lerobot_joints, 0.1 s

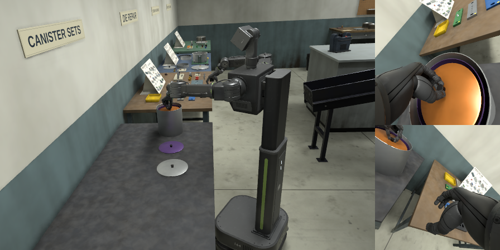R joints 104 79 -106 105 84 -50 13, 524 -376 274, 0 0 -100, 97 25 0, 44, tips 13 11 104, 20 68 105, 5 67 105, -8 34 55, -18 33 50. L joints 87 15 -103 67 65 -50 51, 660 14 193, -2 0 -100, -97 26 2, 8, tips 13 -27 105, 20 -48 106, 6 -47 106, -9 -36 47, -18 -35 43. Torso joints 777. Base. Camera -556 1473 908, 54 -74 -41, -82 -57 -5
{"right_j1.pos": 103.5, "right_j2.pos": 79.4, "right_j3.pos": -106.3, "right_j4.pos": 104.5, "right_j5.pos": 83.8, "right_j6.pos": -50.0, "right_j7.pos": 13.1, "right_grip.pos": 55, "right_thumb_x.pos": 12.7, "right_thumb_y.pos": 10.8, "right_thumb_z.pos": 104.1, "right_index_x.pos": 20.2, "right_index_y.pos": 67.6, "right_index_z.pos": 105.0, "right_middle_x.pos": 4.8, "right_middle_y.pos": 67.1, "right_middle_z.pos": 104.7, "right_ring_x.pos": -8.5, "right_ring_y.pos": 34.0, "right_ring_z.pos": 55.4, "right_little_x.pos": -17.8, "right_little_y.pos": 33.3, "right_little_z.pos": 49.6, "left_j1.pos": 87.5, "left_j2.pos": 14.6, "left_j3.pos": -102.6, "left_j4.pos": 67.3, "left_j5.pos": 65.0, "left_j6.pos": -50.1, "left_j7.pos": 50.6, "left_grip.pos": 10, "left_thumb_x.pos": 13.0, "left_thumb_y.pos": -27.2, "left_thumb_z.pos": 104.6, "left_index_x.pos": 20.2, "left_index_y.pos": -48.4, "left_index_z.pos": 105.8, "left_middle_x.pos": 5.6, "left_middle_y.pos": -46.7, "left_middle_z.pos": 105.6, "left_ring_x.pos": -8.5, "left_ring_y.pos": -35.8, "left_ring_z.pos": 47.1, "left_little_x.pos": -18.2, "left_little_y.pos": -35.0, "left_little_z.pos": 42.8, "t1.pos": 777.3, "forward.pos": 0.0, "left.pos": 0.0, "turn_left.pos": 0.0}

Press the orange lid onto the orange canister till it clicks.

{"right_j1.pos": 103.5, "right_j2.pos": 79.4, "right_j3.pos": -106.3, "right_j4.pos": 104.5, "right_j5.pos": 83.9, "right_j6.pos": -50.0, "right_j7.pos": 13.1, "right_grip.pos": 55, "right_thumb_x.pos": 12.8, "right_thumb_y.pos": 10.8, "right_thumb_z.pos": 104.0, "right_index_x.pos": 20.2, "right_index_y.pos": 67.6, "right_index_z.pos": 104.9, "right_middle_x.pos": 4.7, "right_middle_y.pos": 67.1, "right_middle_z.pos": 104.7, "right_ring_x.pos": -8.5, "right_ring_y.pos": 34.0, "right_ring_z.pos": 54.8, "right_little_x.pos": -17.5, "right_little_y.pos": 33.3, "right_little_z.pos": 49.6, "left_j1.pos": 86.9, "left_j2.pos": 13.5, "left_j3.pos": -102.4, "left_j4.pos": 65.0, "left_j5.pos": 65.7, "left_j6.pos": -49.6, "left_j7.pos": 49.2, "left_grip.pos": 0, "left_thumb_x.pos": 14.3, "left_thumb_y.pos": -40.3, "left_thumb_z.pos": 100.5, "left_index_x.pos": 18.2, "left_index_y.pos": -40.9, "left_index_z.pos": 102.7, "left_middle_x.pos": 5.1, "left_middle_y.pos": -40.2, "left_middle_z.pos": 102.5, "left_ring_x.pos": -8.8, "left_ring_y.pos": -35.2, "left_ring_z.pos": 46.9, "left_little_x.pos": -17.9, "left_little_y.pos": -35.0, "left_little_z.pos": 42.7, "t1.pos": 777.3, "forward.pos": 0.0, "left.pos": 0.1, "turn_left.pos": 0.0}
